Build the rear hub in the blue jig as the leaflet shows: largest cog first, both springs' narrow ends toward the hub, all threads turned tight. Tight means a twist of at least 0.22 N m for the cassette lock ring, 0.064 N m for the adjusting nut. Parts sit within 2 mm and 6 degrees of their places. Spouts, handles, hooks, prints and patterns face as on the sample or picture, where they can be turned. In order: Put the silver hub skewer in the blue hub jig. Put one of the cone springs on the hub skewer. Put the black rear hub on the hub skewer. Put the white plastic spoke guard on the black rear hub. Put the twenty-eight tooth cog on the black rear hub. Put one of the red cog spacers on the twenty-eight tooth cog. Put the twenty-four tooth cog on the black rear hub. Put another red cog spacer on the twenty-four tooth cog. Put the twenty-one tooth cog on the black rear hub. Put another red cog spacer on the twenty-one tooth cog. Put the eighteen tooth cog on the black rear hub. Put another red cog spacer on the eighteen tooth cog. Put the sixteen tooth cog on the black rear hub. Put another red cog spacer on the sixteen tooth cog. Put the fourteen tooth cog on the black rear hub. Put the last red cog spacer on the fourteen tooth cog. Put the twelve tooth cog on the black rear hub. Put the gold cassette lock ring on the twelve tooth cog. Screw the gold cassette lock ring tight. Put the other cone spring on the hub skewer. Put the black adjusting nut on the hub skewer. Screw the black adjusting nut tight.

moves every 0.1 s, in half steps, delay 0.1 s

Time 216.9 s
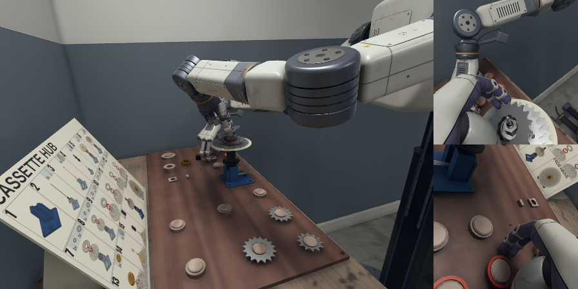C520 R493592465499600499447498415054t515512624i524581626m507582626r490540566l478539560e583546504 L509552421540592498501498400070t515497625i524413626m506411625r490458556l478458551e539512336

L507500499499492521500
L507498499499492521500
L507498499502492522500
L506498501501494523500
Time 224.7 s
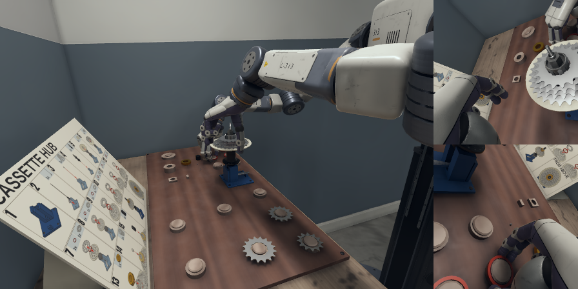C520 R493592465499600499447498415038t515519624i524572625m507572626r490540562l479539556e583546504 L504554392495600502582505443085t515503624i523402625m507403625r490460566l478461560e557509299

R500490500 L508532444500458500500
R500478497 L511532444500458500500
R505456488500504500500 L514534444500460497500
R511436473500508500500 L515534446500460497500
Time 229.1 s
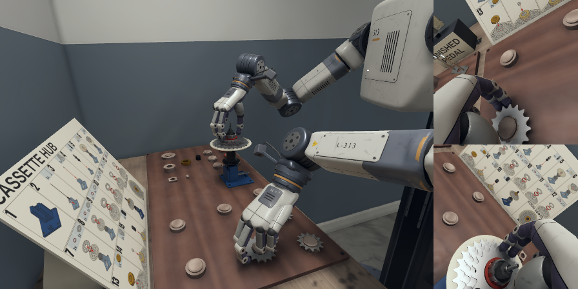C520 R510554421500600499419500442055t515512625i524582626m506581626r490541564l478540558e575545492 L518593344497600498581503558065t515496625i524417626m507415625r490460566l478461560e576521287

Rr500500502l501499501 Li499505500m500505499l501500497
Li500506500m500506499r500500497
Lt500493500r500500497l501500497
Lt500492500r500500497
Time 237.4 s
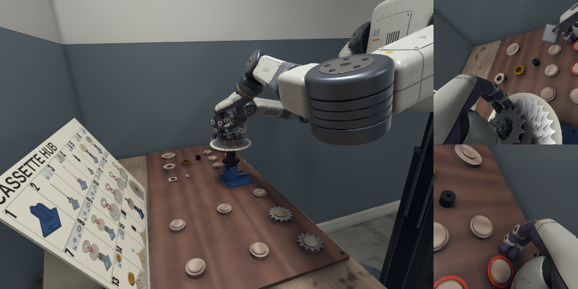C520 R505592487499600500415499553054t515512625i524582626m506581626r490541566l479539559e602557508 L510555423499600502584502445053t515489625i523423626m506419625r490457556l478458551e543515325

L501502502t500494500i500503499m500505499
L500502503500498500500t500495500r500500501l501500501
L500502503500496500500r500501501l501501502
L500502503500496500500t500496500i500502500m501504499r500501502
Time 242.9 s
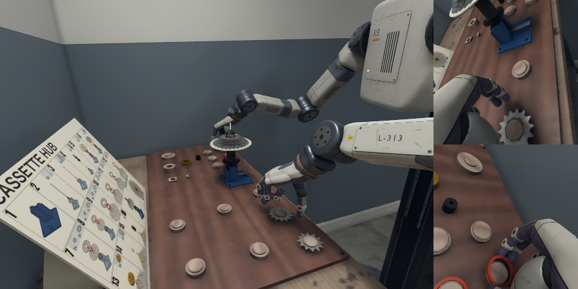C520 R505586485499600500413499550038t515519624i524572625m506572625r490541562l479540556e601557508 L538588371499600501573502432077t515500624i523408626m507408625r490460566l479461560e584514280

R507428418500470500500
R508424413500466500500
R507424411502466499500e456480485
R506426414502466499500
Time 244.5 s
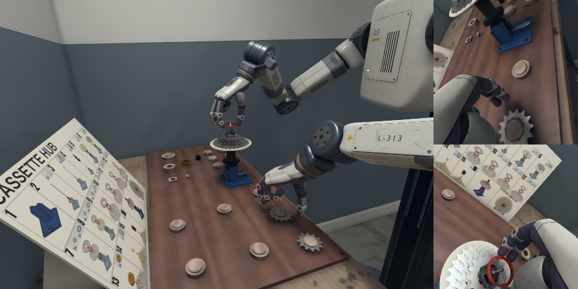C520 R510548421499600500405499470038t515519625i524572625m506572625r490541562l479540556e571542489 L538588372499600501573502432077t515500624i523408626m507408625r490460566l479461560e584514280

hold
hold
hold
R500506500502500499500 L500510500t500498500m499501500
R500510500 L500520503t500496500i500501500m499502500r500500498l500500498
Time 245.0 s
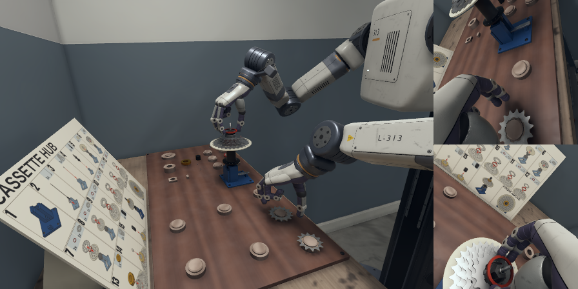C520 R510551421499600499405499470038t515519625i524572625m506572625r490541562l479540556e573544489 L538588371499600501573502432077t515500624i523408626m507408625r490460566l479461560e584514280

R499512498500500497500 L500524503t500498500i501500500m500501500r500500499l501500500
R499510498 L500522500t500496500i500502500m500502500r500500498l500500499
R500506500 Lt500498500i500501500m500501500r500500501l500500501
L500506500t500496500m500502500r500500499l500500499
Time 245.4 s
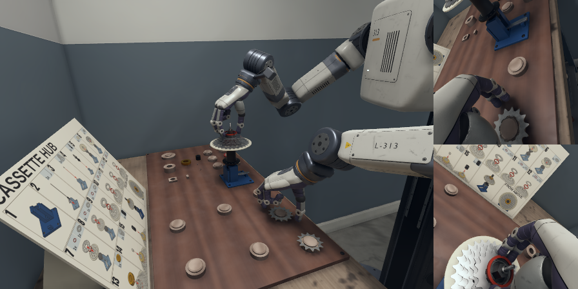C520 R509553421500600500405500470038t515519625i524572625m506572625r490541562l479540556e573545489 L538592372499600501573501432073t515497624i524408626m506409625r490460565l479461559e584516281

Rt499504499i500498500 Lt500498500r500500501l500500501
L500500500t500496500i500502500m500502500r500500499l501500499
Lt500501500m500501500r500500501l500500501
Rt500502500i500499500m500499500 Lt500502500
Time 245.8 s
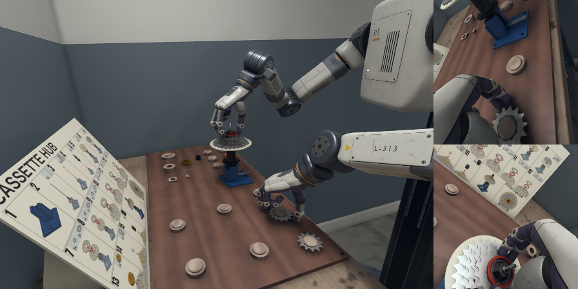C520 R510553421500600500405500470038t514519624i524572626m506572625r490541562l479540556e573545489 L538593372499600501573502432068t515493624i524409626m506411625r490460565l479461559e584517281

Rt501500500i499500500m500499500 Ll500500501
Rt501498500i500502500m500502500
Rt501496500i500505500m500504500
Rt500492500i500509500m500509500r500500501l500500501
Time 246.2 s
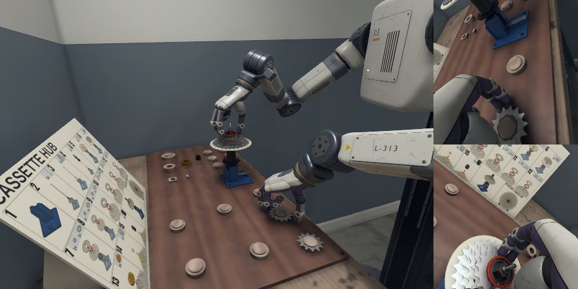C520 R510553421500600500405500470041t514517624i524573626m506573625r490541562l479540556e573545489 L538593372499600501573502432069t515495624i524411626m506411625r490460566l479461560e584517281

Rt500495500r500500502l500500502
Rl500499503
Rm500501500r499500502
hold
Rr500499501
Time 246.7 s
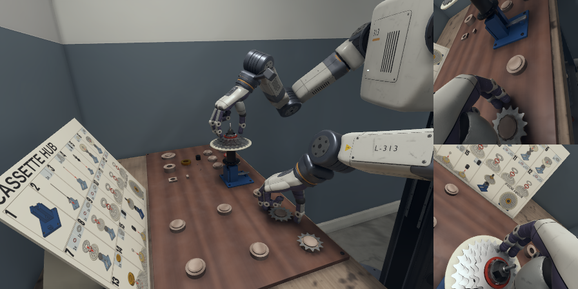C520 R510553421500600500405500470055t514512624i523581626m506581625r490541564l478539559e573545489 L538593372499600501573502432069t515495624i524411626m506411625r490460566l479461560e584517281

Rr500499501
R500498500 Lt500495500i500504500m500505500
R500482500r500500501
R500464503r500500501 Lt500495500i500504500m500505500
R500450516500506500500 Lt500496500i500504500m500505500
R500454534500512500500 Lt500496500i500505500m500505500
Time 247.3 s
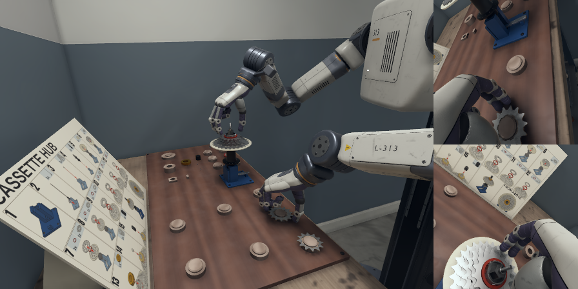C520 R510550421500600500405500470055t514512624i523581626m506581625r490540566l478539559e572544489 L538593372499600501573502432060t515490624i524415626m506416625r490460566l479461560e584517281

R500494562500522500500 Lt500501500m500500499
R500538584501530502500 Lt500501500i500505500m500499500
R500568594500536500500 Li500505500
R499574592500536500500 Li500505500
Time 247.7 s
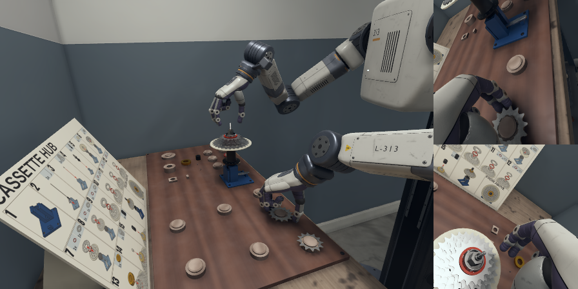C520 R510548432500600500401500483055t514512624i523581626m506581625r490540566l478539559e574544494 L538593372499600501573502432057t515491624i524420626m506417625r490460566l479461560e584517281

R501576588500536500500 Lt500495500i500501500m500502500
R501580585501536502500 Lt500493500r500500498l500499498
R501580582501536502500e558522538 Lm500503500r500500497l501500497
R500582584501536502500 Li500503500l501500497
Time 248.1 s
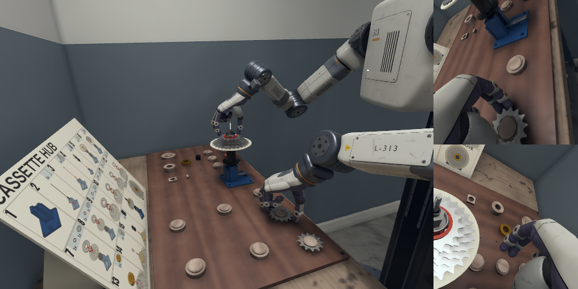C520 R510563450499600500400499509055t514512624i523581626m506581625r490540566l478539559e587550503 L538593372499600501573502432056t515490624i524421626m506418626r490460565l478461559e584517281

R500582581501536502500 Lr500500497l500500498
R500580575500532500500 Lm500503499r500499498l500499498
R501570551500522500500
R500556528501512502500
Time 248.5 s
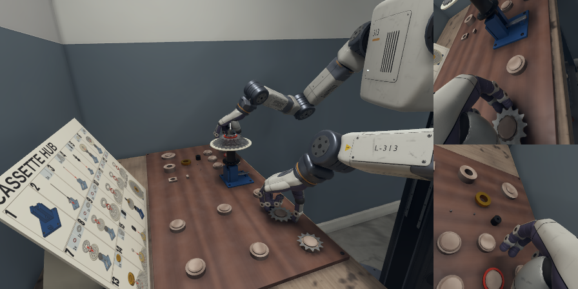C520 R510580467499600500405499532055t514512624i523581626m506581625r490540566l478539559e597554508 L538593372499600501573502432055t515489625i524421626m506418626r490460562l479460556e584517281

R499532508
hold
R499500498500500500500
hold
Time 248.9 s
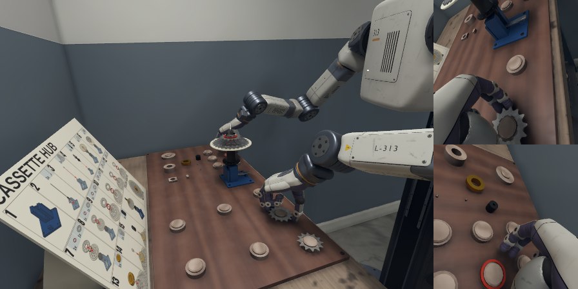C520 R510587470498600501407498537055t514512624i523581626m506581625r490540566l478539559e601556508 L538593372499600501573502432055t515489625i524421626m506418625r490459561l479460555e584517281

hold
R502508499
R502518499 L500498500
R502524499 L500490500
R500520500 L498478501
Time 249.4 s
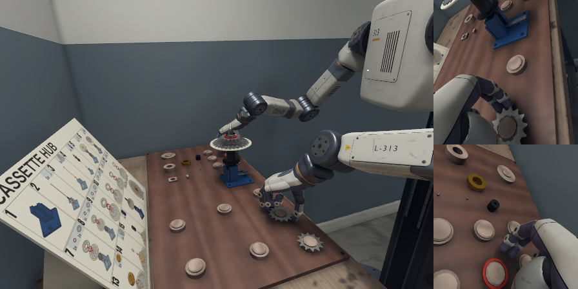C520 R510589470499600501407498538055t514512624i523581626m506581625r490540566l478539559e601556508 L538593372499600501573502432055t515489625i524421626m506418625r490459561l479460555e584517281

R499512498 L492460512498502501500
L486442527498504501500t501495500i499503499m500502500r500500499
R500502500 L476424543500506500500
L471412553500506500500
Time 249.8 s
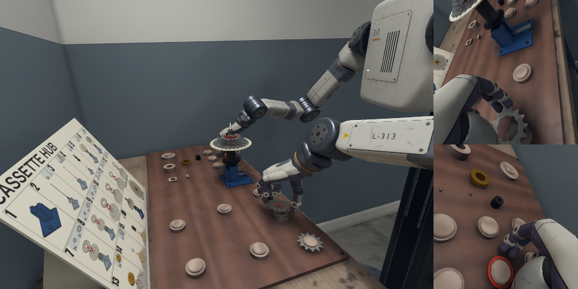C520 R510592470499600501407498538055t514512624i523581626m506581625r490540566l478539559e602557507 L537585374498600501572502431055t515489625i524421626m506418625r490459561l479460555e582515281

L468408558500508500500e440484532
L469408560498510501500
L466408559498508501500
L466410559500508500500
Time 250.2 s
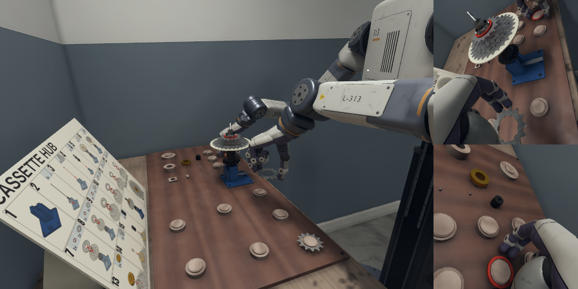C520 R510592470499600501407498538055t514512624i523581626m506581625r490540566l478539559e602557507 L531567385498600501568502427055t515490625i524421625m506418625r490459561l479460555e571512287

L464412564500508500500
L463416565500508500500
L461422572498510501500
L458434577498510501500e433472576
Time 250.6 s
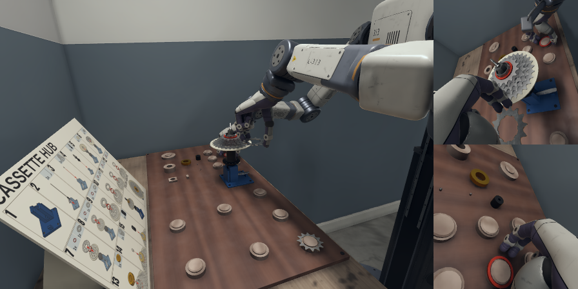C520 R510592470499600501407498538055t514512624i523581626m506581625r490540566l478539559e602557507 L524550398498600500564501423055t515490625i524421625m506418625r490459561l479460555e558509298

L452450587500510503500e437476581
L451476588500508503500
L459516576497508505500
L472550554495506509500
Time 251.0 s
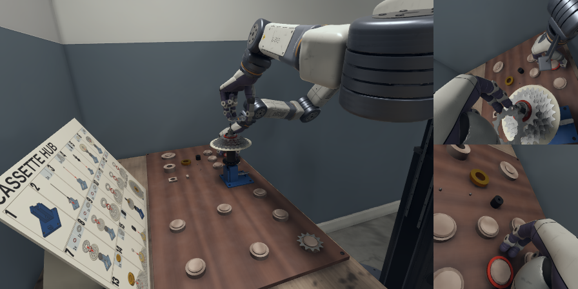C520 R510592470499600501407498538055t514512624i523581626m506581625r490540566l478539559e602557507 L515539414497600500559501419055t515490625i524421625m506418625r490459561l479460555e545504314

L486564527495502509500
L496554508496500508500
L502534499
hold
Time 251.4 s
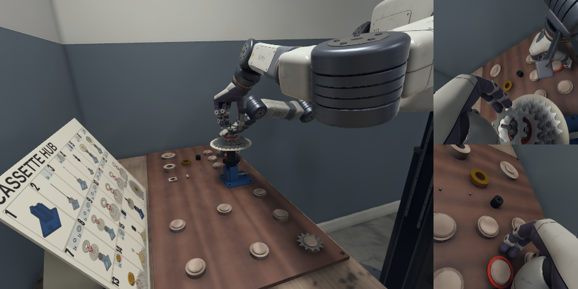C520 R510592470499600501407498538055t514512624i523581626m506581625r490540566l478539559e602557507 L511550422492600496557501418055t515490625i524421625m506418625r490459561l479460555e543509322

hold
hold
L500502503498500501500
L500502503497498503500
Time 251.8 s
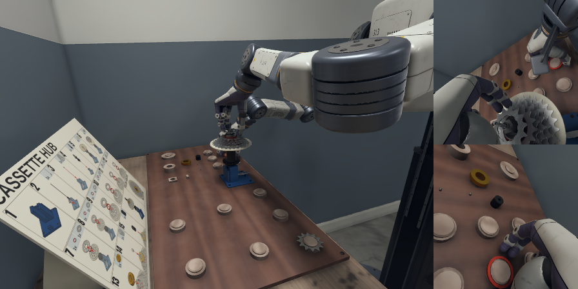C520 R510592470499600501407498538055t514512624i523581626m506581625r490540566l478539559e602557507 L511551422491599496557502418055t515490625i524421625m506418625r490459561l479460555e543510322

L501504504497498503500
L501504504497498503500
L501506502497498503500
L501504502497498503500
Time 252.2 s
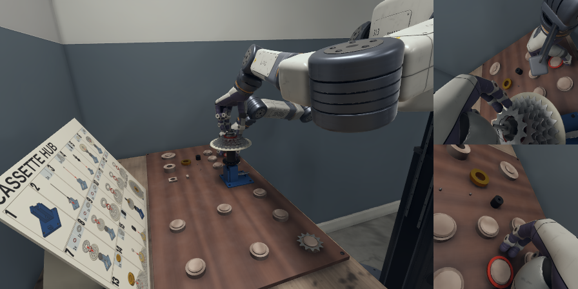C520 R510592470499600501407498538055t514512624i523581626m506581625r490540566l478539559e602557507 L511552422489599494558501418055t515490625i524421625m506418625r490459561l479460555e543510323

L501506502
L498506501
L497506500
L496504498
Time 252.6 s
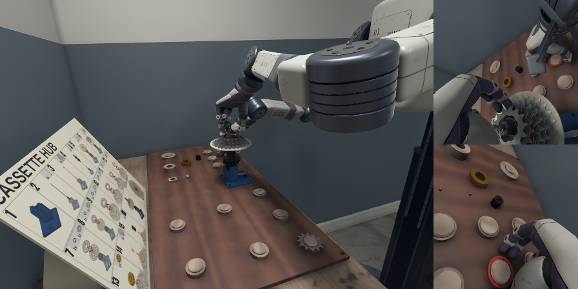C520 R510592470499600501407498538055t514512624i523581626m506581625r490540566l478539559e602557507 L511553423488599492558500419055t515490625i524421625m506418625r490459561l479460555e542511324

hold
L499500498502500499500
L500500500502500496500t499495500i500502500
L499502498
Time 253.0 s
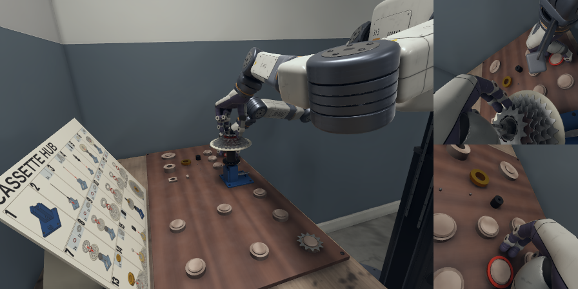C520 R510592470499600501407498538055t514512624i523581626m506581625r490540566l478539559e602557507 L511554422489599493558501419055t516490625i524421625m506418625r490459561l479460555e543511324

L500502500503500497500
L500502500503500497500
hold
L499500498500500497500
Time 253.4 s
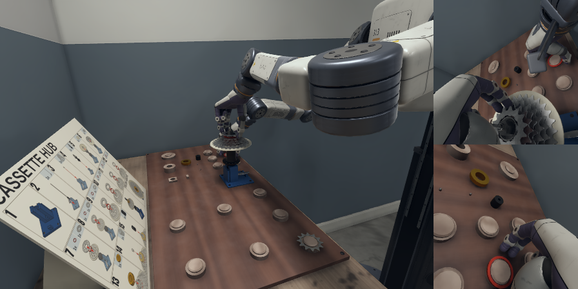C520 R510592470499600501407498538055t514512624i523581626m506581625r490540566l478539559e602557507 L511554422491599494558501419055t515490625i524421625m506418625r490459561l479460555e543512323

L499500498502500496500
hold
L500502500503500497500
hold
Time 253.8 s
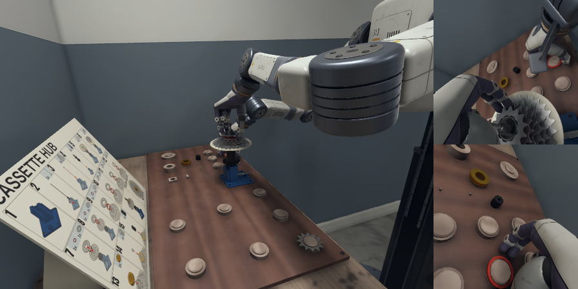C520 R510592470499600501407498538055t514512624i523581626m506581625r490540566l478539559e602557507 L511554422493600495558500419055t515490625i524421625m506418625r490459561l479460555e543512323

L499502498503500497500
L499500498502500496500
L500502500502500496500
L500502500502500496500
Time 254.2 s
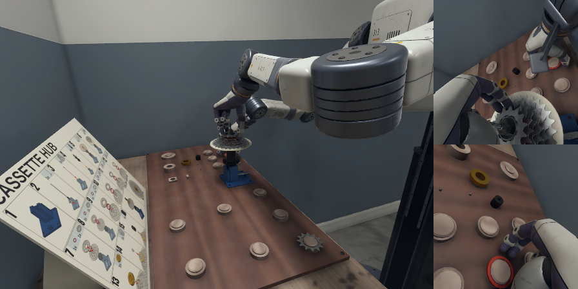C520 R510592470499600501407498538055t514512624i523581626m506581625r490540566l478539559e602557507 L511554422495600497558501419055t515490625i524421625m506418625r490459561l479460555e543512322

hold
L500500500
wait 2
Lt501498500i500501500m500501500
Lt500499500i500499500m500500501
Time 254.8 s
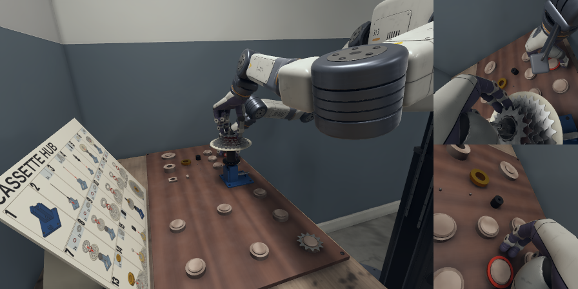C520 R510592470499600501407498538055t514512624i523581626m506581625r490540566l478539559e602557507 L511554422497600498558500419055t515490625i524421625m506418625r490459561l479460555e543512322

Lt500502500i500498500m500498500
Lt500504500i500496500m500496500
Lt500507500i500491500m500493499r500500501l500500501
Lm500495500r500500502l500501502
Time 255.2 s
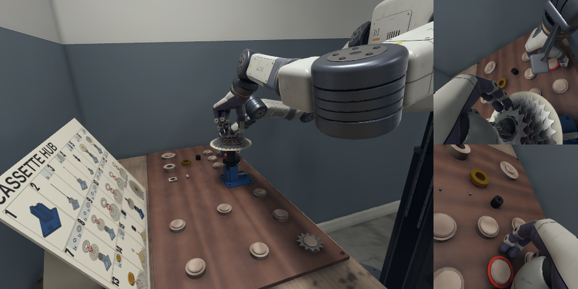C520 R510592470499600501407498538055t514512624i523581626m506581625r490540566l478539559e602557507 L511554422497600498558500419059t515491625i524419625m506416626r490459561l479460555e543512322

Lt500502500i500495500r500501504l500501503
hold
Ll500500502
Lr500500502
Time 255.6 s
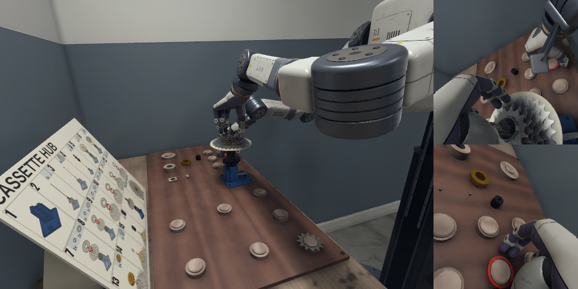C520 R510592470499600501407498538055t514512624i523581626m506581625r490540566l478539559e602557507 L511554422497600498558500419070t515496625i524411625m506411626r491460564l478461558e543512322

Ll500500501
Rt501505500i500495500m500495500 L500490500
L500472500
Rt500505500i500495500m500495500 L495448494e493468495
Rt500504500i500494500m500495500 L489428483e494454490
